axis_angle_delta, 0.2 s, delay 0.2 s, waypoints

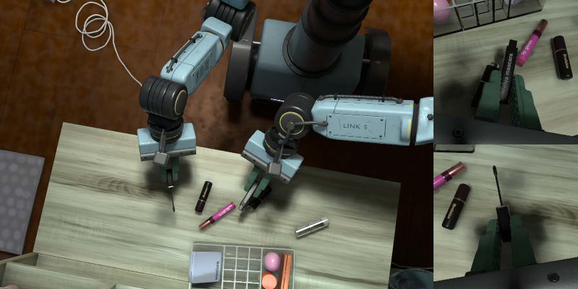R 509 -333 818, 62 8 -78, 31 -94 15, 13. L 506 -148 809, 68 -22 -70, -39 -92 -9, 13. Camera 552 -218 1751, -13 -3 -99, -18 98 0

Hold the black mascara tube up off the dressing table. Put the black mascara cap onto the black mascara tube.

right position: 0.4 2.0 1.7; rotation: -0.40 -0.18 0.90 17.0; gripper: 0.9
left position: 0.7 1.1 1.1; rotation: 0.13 -0.40 -0.91 16.8; gripper: 0.9
